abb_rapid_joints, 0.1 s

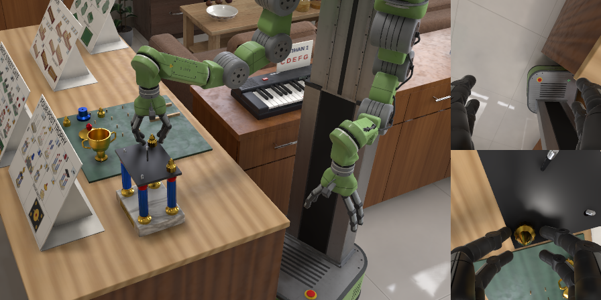R joints 16 1 59 56 116 154 137, 523 -320 972, 2 3 -100, 78 -62 0, 37, tips 18 -26 146, 18 26 147, -18 26 147, -18 -26 146. L joints 10 -34 60 88 118 151 -163, 383 252 908, 0 0 -100, 0 -100 0, 126, tips 18 74 147, 18 -74 147, -18 -74 147, -18 74 147. Torso joints 759. Base. Camera 1532 731 1956, -65 -49 -58, -63 78 4
T_ROB_R: MoveAbsJ [16.4,0.7,59.1,56.1,116.3,154.4,137.4], vmax, fine, tool0;
T_ROB_R: g_MoveTo 36.6;
T_ROB_R: Set_thumb [18.3,-26.3,146.4];
T_ROB_R: Set_index [18.4,26.3,146.5];
T_ROB_R: Set_middle [-18.4,26.2,146.6];
T_ROB_R: Set_ring [-18.4,-26.0,146.1];
T_ROB_L: MoveAbsJ [10.2,-33.6,59.7,87.7,117.7,150.6,-162.5], vmax, fine, tool0;
T_ROB_L: g_MoveTo 126.1;
T_ROB_L: Set_thumb [18.4,74.0,146.6];
T_ROB_L: Set_index [18.4,-74.1,146.5];
T_ROB_L: Set_middle [-18.4,-74.1,146.5];
T_ROB_L: Set_ring [-18.4,74.1,146.5];
Set_torso [759.1];
Set_base [0.0,0.0,0.0];

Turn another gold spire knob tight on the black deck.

T_ROB_R: MoveAbsJ [16.8,2.0,62.0,49.5,119.8,150.4,114.9], vmax, fine, tool0;
T_ROB_R: g_MoveTo 28.1;
T_ROB_R: Set_thumb [18.3,-21.3,145.4];
T_ROB_R: Set_index [18.4,19.1,145.0];
T_ROB_R: Set_middle [-18.4,18.9,145.1];
T_ROB_R: Set_ring [-18.4,-19.8,145.1];
